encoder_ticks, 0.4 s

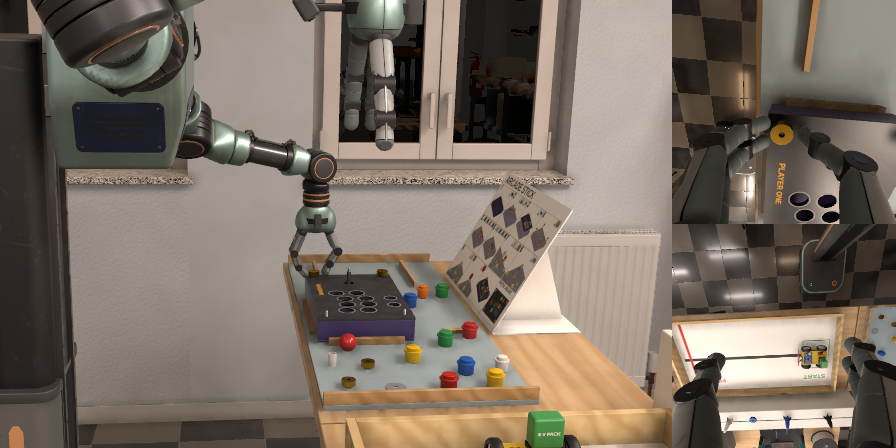R joints 28 98 125 -67 109 127, 330 -399 534, 0 0 -100, 0 100 0, 126, tips 0 -75 146, 12 74 147, -12 74 147. L joints 1 52 64 55 -76 161, 378 622 80, 0 0 -100, 100 4 0, 30, tips 0 24 145, 12 -23 146, -12 -23 146. Torso joints 906. Base. Camera 180 -1311 649, 12 96 -23, 99 -12 2
2370,3158,3474,1284,3285,3496,126,0,-75,146,12,74,147,-12,74,147,2062,2644,2776,2673,1189,3880,30,0,24,145,12,-23,146,-12,-23,146,906,0,0,2048

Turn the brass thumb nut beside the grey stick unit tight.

2370,3158,3474,1285,3285,3495,126,0,-75,146,12,74,147,-12,74,147,2064,2643,2774,2670,1189,3975,30,0,23,146,12,-22,146,-12,-23,147,906,0,0,2048
